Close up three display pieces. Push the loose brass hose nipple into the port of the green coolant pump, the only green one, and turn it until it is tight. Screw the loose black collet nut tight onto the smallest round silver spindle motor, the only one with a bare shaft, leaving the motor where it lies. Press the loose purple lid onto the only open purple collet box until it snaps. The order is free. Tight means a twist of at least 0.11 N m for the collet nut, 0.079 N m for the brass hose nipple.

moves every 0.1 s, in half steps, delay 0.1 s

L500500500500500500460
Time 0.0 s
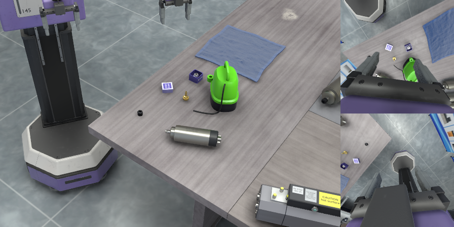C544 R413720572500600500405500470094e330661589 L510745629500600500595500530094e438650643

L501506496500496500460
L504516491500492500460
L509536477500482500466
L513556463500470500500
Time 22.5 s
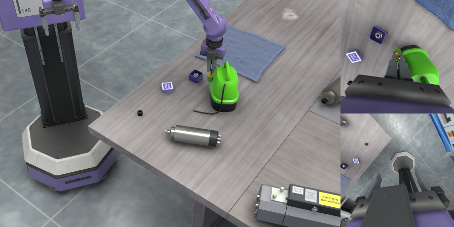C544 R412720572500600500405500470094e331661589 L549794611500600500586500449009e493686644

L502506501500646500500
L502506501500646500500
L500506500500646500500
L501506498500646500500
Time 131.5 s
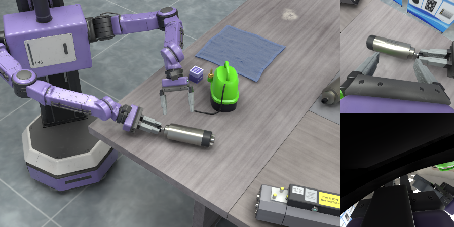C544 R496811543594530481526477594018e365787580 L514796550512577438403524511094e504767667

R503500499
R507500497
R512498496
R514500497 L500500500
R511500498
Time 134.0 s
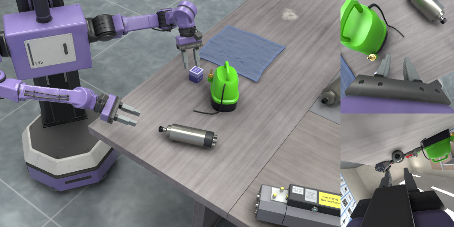C544 R474798545594530481526478594036e341775565 L530783605515592464404504471036e503781689

R442458504 L597540559520470516500
R466476503 L586542527517474511500
R483488500 L566536509513482506500
L540524501508488503500
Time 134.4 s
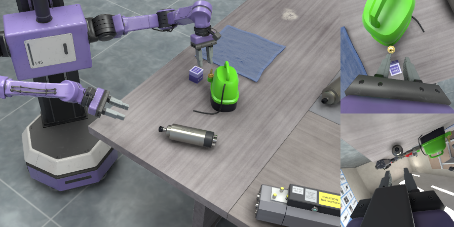C544 R465792546594530481526477594036e329770562 L545789614511597476410500456036e503781689

hold
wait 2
L502500501
hold
L501504498500502500497
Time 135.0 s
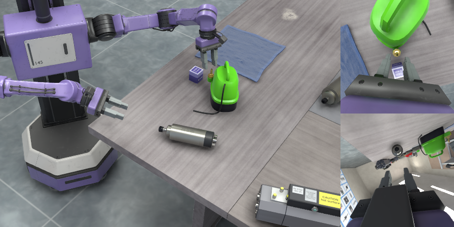C544 R464792546594530481526477594036e329770562 L547791614511597478411500454036e503780688

L502514497500504500500
L506530492500506500500
L508548488500510500500
L510556485500510500500
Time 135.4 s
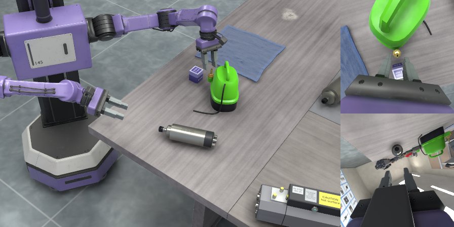C544 R464792546594530481526477594036e329770562 L548794613511597478410500456033e503781688

L508550488
L503534492
L501516496
hold
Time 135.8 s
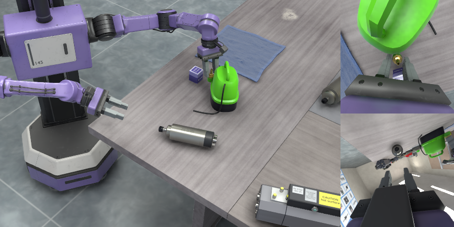C544 R464792546594530481526477594036e329770562 L549801612510597478409500459033e503782689

hold
hold
hold
R500500500 L500500500500502500467
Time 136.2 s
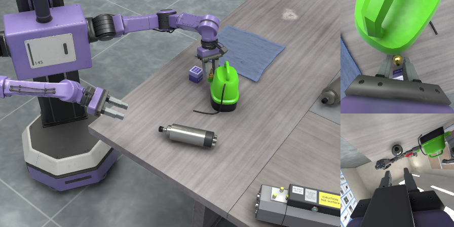C544 R464792546594530481526477594036e329770562 L549801612510597478409500459033e503782689

hold
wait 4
L499500497
L499500497500506500500
L501500498500512500500
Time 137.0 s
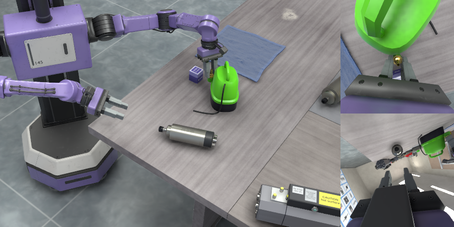C544 R464792546594530481526477594036e329770562 L549801612510597478409500459024e503782689

L501500498500520500500
L498500499500526500500
L498500499500528500500
L497500498500530500500
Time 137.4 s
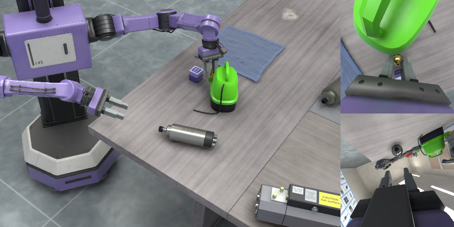C544 R464792546594530481526477594036e329770562 L550801612508597477405500469024e503782689

L497500498500524500500
hold
hold
hold
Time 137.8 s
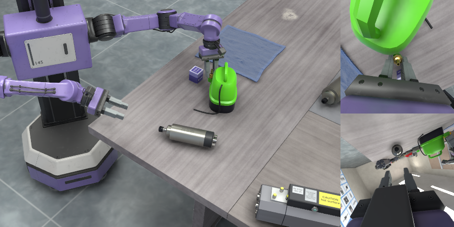C544 R464792546594530481526477594036e329770562 L550801612506597476402500478024e503782688

hold
L498500499500502500520
L500498500
L501490503
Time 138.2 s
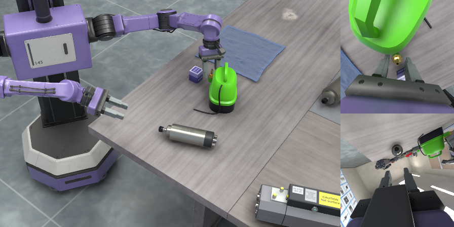C544 R464792546594530481526477594036e329770562 L549801612506597476402500478044e503782688

L500476507
L495450518
L489428531
L479410549
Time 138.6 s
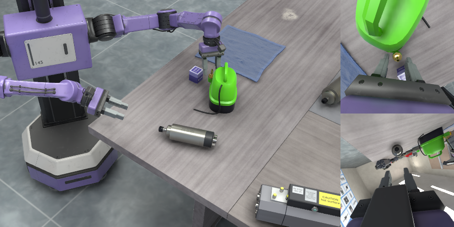C544 R464792546594530481526477594036e329770562 L549795614506597476402500479044e503781688

L473408561
R498500499 L475422558
L478442546
L487466525
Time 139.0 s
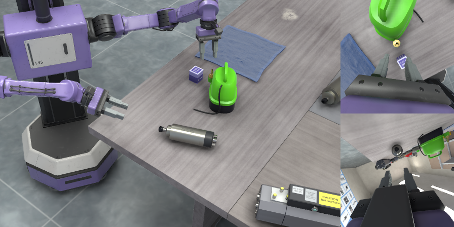C544 R464792546594530481526477594036e329770562 L545783622506597476402501479044e503781689

L494484513
R500500500
hold
hold
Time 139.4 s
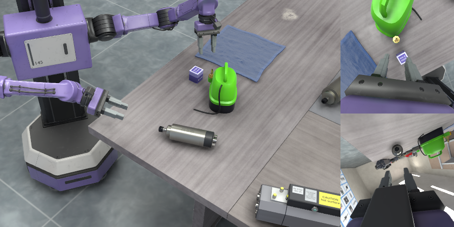C544 R464792546594530481526477594036e329770562 L544780624505597476402500479044e503780690

hold
hold
hold
hold
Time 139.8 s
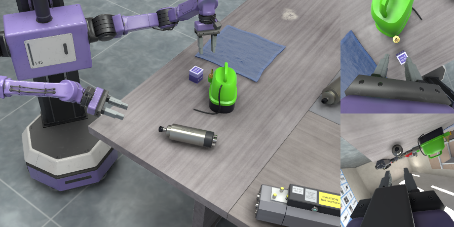C544 R464792546594530481526477594036e329770562 L544780624505597476402500479044e503780689

hold
hold
hold
hold
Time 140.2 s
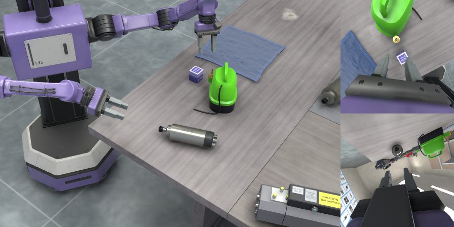C544 R464792546594530481526477594036e329770562 L544780624505597476402500479044e503780689

done
